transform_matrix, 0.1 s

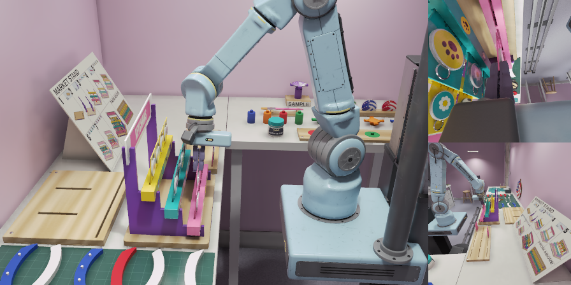R 409 83 963, 3 26 -97, -100 -1 -4, 1. Base. Camera 308 1057 1498, 6 -90 -44, -100 -6 0
matrix: 0.016 -0.999 0.035 0.409 -0.966 -0.007 0.257 0.083 -0.256 -0.038 -0.966 0.963; gripper: 0.001
base: 0.000 0.000 0.000

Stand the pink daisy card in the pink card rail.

matrix: 0.016 -0.999 0.034 0.408 -0.966 -0.007 0.257 0.082 -0.256 -0.037 -0.966 0.961; gripper: 0.000
